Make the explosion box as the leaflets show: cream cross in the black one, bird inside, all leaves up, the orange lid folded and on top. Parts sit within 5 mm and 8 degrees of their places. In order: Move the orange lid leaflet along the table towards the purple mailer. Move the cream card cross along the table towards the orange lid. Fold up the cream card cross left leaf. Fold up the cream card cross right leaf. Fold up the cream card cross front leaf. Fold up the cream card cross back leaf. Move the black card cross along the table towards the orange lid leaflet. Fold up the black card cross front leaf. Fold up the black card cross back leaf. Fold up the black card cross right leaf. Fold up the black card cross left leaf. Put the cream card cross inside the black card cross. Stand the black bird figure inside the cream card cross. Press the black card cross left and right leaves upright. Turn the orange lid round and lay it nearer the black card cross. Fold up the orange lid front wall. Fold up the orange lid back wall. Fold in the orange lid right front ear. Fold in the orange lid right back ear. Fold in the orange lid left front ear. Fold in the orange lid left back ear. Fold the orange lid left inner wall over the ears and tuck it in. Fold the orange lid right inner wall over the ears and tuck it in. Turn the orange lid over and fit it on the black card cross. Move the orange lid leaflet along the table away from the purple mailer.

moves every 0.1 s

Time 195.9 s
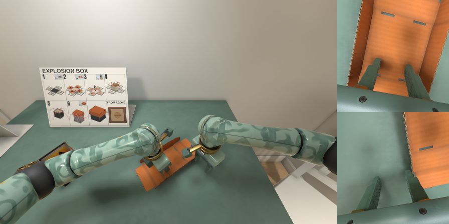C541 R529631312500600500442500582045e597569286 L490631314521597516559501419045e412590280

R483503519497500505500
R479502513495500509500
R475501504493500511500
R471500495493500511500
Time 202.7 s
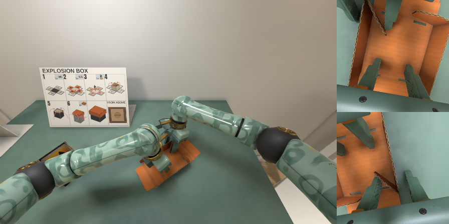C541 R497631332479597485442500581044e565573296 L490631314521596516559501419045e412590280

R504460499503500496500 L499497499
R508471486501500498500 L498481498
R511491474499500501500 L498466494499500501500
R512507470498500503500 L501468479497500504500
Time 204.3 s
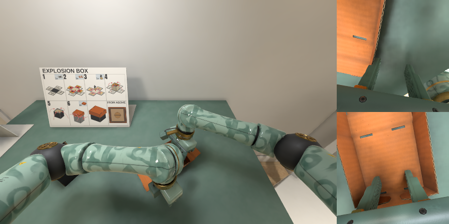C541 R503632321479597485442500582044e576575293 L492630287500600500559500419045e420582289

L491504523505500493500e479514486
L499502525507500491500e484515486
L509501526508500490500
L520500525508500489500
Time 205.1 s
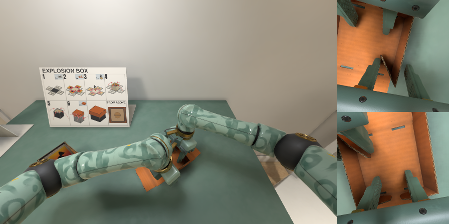C541 R503632321479597485442500582044e576575293 L498630303520597515559500419045e417590282

hold
hold
L500500500500500500460
L500500500500500500460
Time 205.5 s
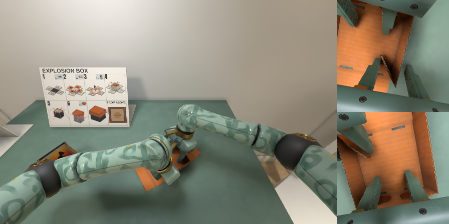C541 R503632321479597485442500582044e577575293 L498630303521597515559500419038e417590282

L500500500500500500462
hold
L501500500
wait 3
L501500500499500500540
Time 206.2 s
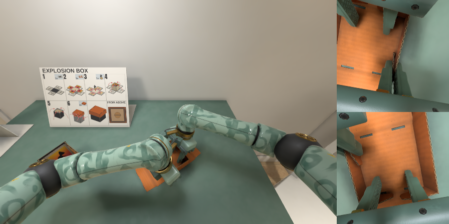C541 R503632321479597485442500581044e577575293 L498630303520597516559501420006e417590282

hold
hold
hold
L499495500
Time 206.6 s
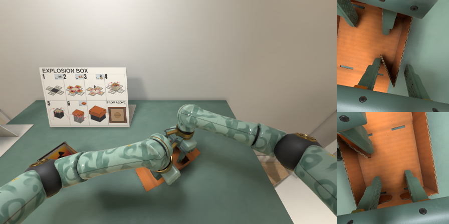C541 R503632321479597485442500581044e577575293 L498630303520597515559500420046e417590282

L498475499498500502500
L493461502497500505500
L478470514496500506500
L464490526495500507500e481483504
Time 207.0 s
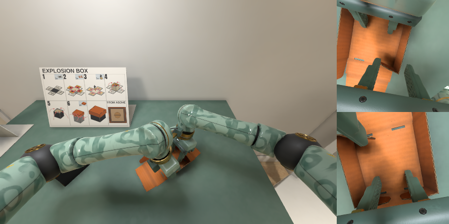C541 R503632321479597485442500581044e576575293 L494619304515598512559500420046e415580288

L456500532495500507500
L455501533495500507500
L456500533495500507500
L458500532495500506500
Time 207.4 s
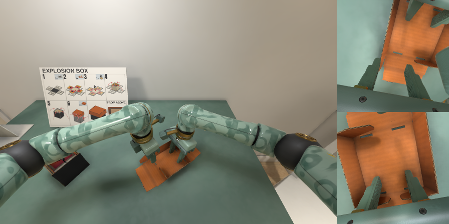C541 R503632321479597485442500581044e577575293 L475619318506600504559500419046e407575287

L464501527496500505500
L472505521498500504500
L485521511499500503500e500513494
L496533501
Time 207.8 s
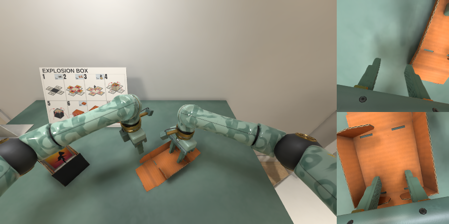C541 R503632321479597485442500581044e577575293 L463622326500600500559500419046e404575286

L506526490
L512511483501500499500
L516505481503500497500
L519504484505500494500
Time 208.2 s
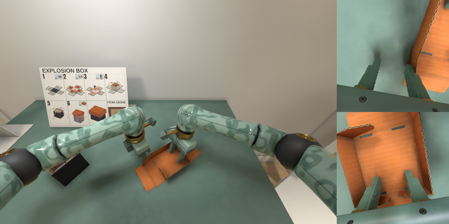C541 R503632321479597485442500581044e577575293 L467630321502600501559500419045e405581284

L524502492507500491500
L528501500508500489500
L530500511507500489500
L528499517506500490500
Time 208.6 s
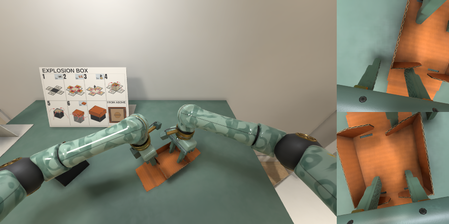C541 R503632321479597485442500581044e577575293 L478630321515598512559500419045e407586281

L517499513504500494500
L506500505
hold
hold
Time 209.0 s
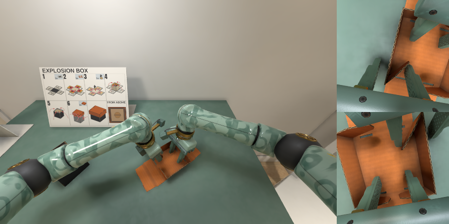C541 R503632321479597485442500581044e577575293 L483630324520597515559500419046e409587281

hold
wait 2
L500501501
hold
hold
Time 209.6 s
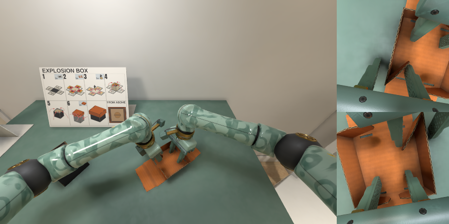C541 R503632321479597485442500581044e577575293 L483630324520597515559500419046e409588281

L500500500500500500460
L500500500500500500460
L499500500500500500465
hold
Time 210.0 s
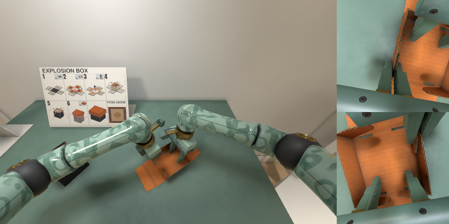C541 R503632321479597485442500581044e577575293 L483630324521597515559500419006e409588281

L500500501
hold
hold
hold
L500500501500499500525
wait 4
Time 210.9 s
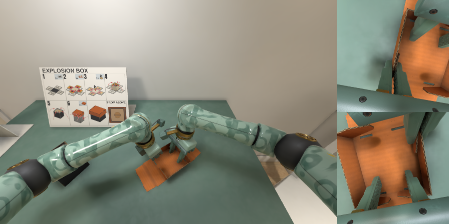C541 R503632321479597485442500581044e577575293 L483630324521597515558500419006e409588281

hold
hold
hold
L500495499
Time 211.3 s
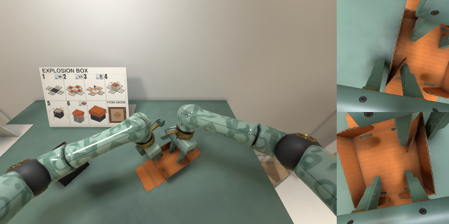C541 R503632321479597485442500581044e577575293 L483630324521597515559500419031e409588281

L498476499498500503500
L494461493496500506500
L488469475493500509500e495473514
L481487456491500512500e490479507
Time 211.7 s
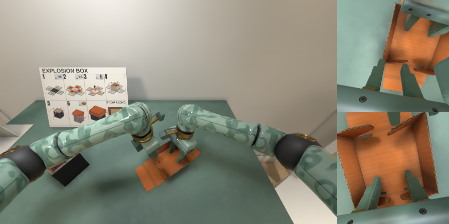C541 R503632321479597485442500581044e576575293 L479619317512599509559500419031e407579286

L478496447490500514500e489479506
L479497450490500513500e491478507
L487498470493500508500e496486505
L495500489
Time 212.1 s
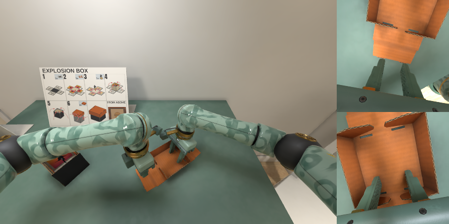C541 R503632321479597485442500581044e577575293 L472617301498600499559501420031e403572288

hold
L500500500499500501500
hold
hold
hold
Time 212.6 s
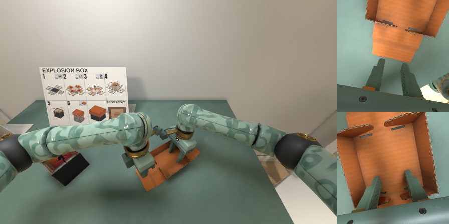C541 R503632321479597485442500581044e577575293 L472618300497600498559500420031e404571288

L500500500
L501500500
hold
hold
L498501499
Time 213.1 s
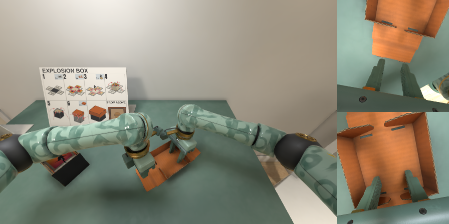C541 R503632321479597485442500581044e577575293 L473618300497600498559500420031e404571288

L489507492500501500500
L480515486
L481525488
L490530493
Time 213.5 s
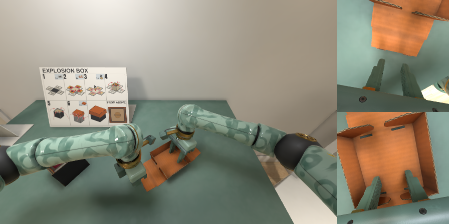C541 R503632321479597485442500581044e577575293 L466625296497600498559500419031e398575283

L496525497
L499515499e500513491
R501509499 L499509500501496501500
R501510500 L500507499502492503500
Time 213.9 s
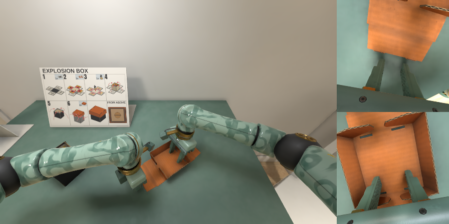C541 R503633321479597485442500581044e576575293 L465632295496600499562502421031e398581279

L504504502
R501511499 L508502506500498501500
R500511499 L509502507
R499511498 L508501507
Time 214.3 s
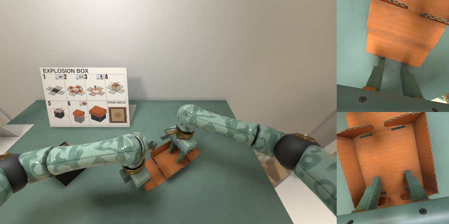C541 R503633321479597485442500581044e576575293 L467632297494600498564503423030e401581281

L505501505
R498510498
hold
hold
L505499505496498495500
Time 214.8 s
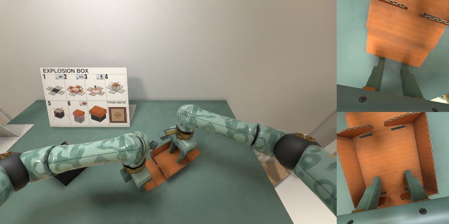C541 R503633321480597486442500581044e576575293 L468632297493600498564503423030e401581282

L505497505491498492500
L505497505492499492500
L504498505496502494500
L504499506499508495500
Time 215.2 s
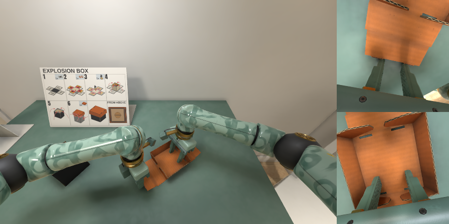C541 R503633321480597486442500581044e576575293 L468632297500599486562489422031e400581281

L504499506501512496500
L503499505507508494500
L503499504512503491500
L503498503513501492500e488513482
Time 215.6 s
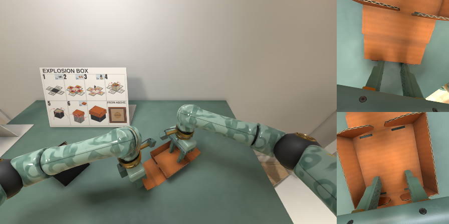C541 R503633321480597486442500582045e576575293 L468631298506600493552491415031e397583277

L504496503510500496500
L505493504506500502500
L506491505501500507500
L507491505496496511500
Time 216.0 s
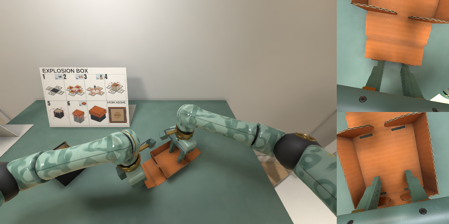C541 R503632321480597486442500582045e576575293 L469629298504600502553500415031e398583278

L509493506493493512500
L512494508492495512500
L514495510493498510500
L516496512
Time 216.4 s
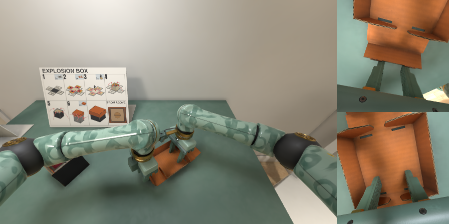C541 R503632321480597486442500582045e576575293 L473626301487599491559500419031e410574289

L517498513500500500500
L515501512504500495500
L512505510507500491500e498519490
L509509507508500488500e491527483
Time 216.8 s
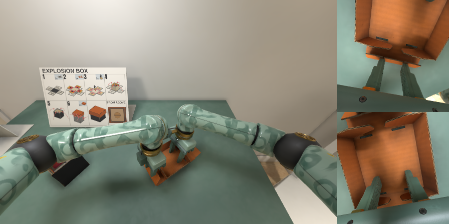C541 R503632321480597486442500582045e576575293 L479626305492600495559500419031e414577290

L506510505509500487500
L496502497509500488500
L484495489508500490500
L474495482504500493500
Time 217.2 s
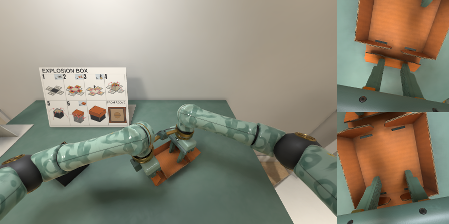C541 R503632321480597486442500582045e576575293 L478627304509599507559501419031e404585281

L472502481501500498500
L482512488498500502500
L495519496496500504500
L505515504497500504500
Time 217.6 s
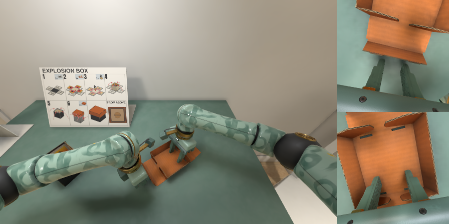C541 R503632321480597486442500582045e576575293 L470631299509599506559500419031e397586275

L510506507
L511501509e513503505
L510500508e511504504
L509500507
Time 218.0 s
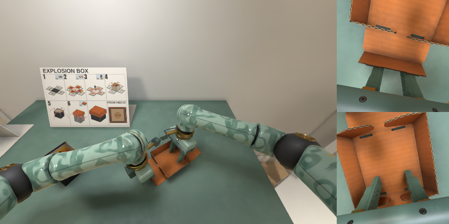C541 R503633321480597486442500582045e576575293 L474632302507600505559500419031e403587278

L506499506
L506496506501500498500
L507493506503500496500
L509491507505499493500
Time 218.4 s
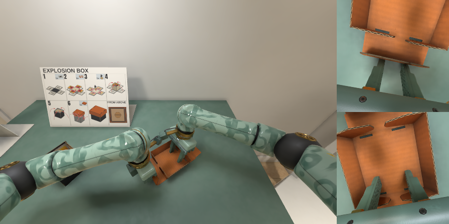C541 R503632321480597486442500582045e577575293 L476631303507600505558500418031e403587279

L510491508505499493500
L512493509504499495500
L515495511
L517499513
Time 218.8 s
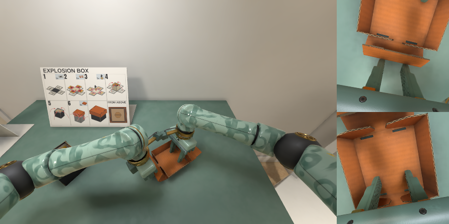C541 R504632322481597486442500581045e577575294 L478626305512599510558501419031e404586280

L515503511500499499500
R497506497 L499506500497499502500
R497501497 L481507487495499507500
R497498497 L474495482494499509500
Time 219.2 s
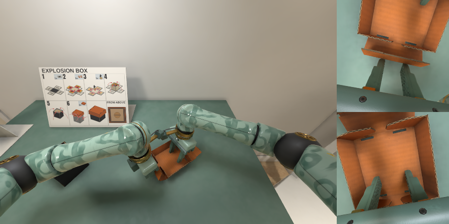C541 R503632320480597485442500581044e576575292 L476626303508599506558500419031e403583281

R498496497 L476479482494500509500
L485482489495500506500
hold
hold
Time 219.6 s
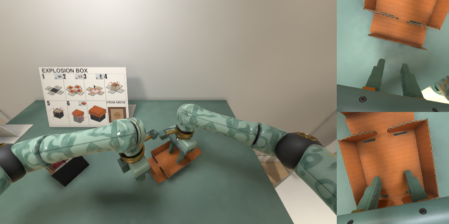C541 R502631320479597485442500581044e577575293 L470620299500600500559500419031e400575284

hold
R500499499
hold
L500500499
